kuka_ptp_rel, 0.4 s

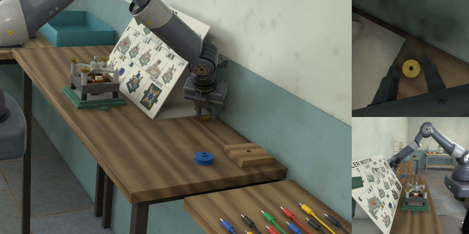R joints 6 64 64 40 39 -80, 699 20 841, 37 37 -86, 70 -71 0, 36. Torso joints 518. Camera -128 -1303 1442, 45 81 -37, 89 -44 10

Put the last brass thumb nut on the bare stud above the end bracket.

PTP_REL {A1 0.10, A2 0.52, A3 -0.39, A4 0.15, A5 0.24, A6 -0.67}
GRIP(0.3)
